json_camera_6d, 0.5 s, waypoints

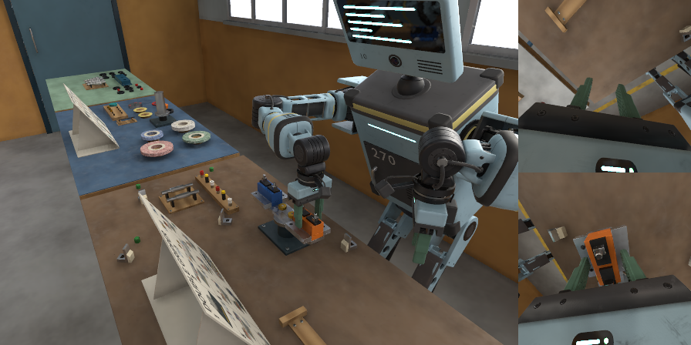R 136 129 993, 3 88 47, -86 26 -43, 56. L 313 150 707, 2 89 46, 33 -44 84, 44. Base. Camera 701, -3 -88 -47
{"right": {"position": [0.136, 0.129, 0.993], "rotation": [0.505, 0.391, -0.770, -0.863, 0.258, -0.435], "gripper": 0.056}, "left": {"position": [0.313, 0.150, 0.707], "rotation": [-0.944, -0.131, 0.304, 0.330, -0.439, 0.836], "gripper": 0.044}, "base": [0.000, 0.000, 0.000]}

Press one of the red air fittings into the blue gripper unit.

{"right": {"position": [0.114, 0.065, 0.987], "rotation": [0.540, 0.382, -0.750, -0.842, 0.270, -0.468], "gripper": 0.056}, "left": {"position": [0.313, 0.149, 0.707], "rotation": [-0.944, -0.131, 0.303, 0.330, -0.439, 0.836], "gripper": 0.044}, "base": [0.000, 0.000, 0.000]}
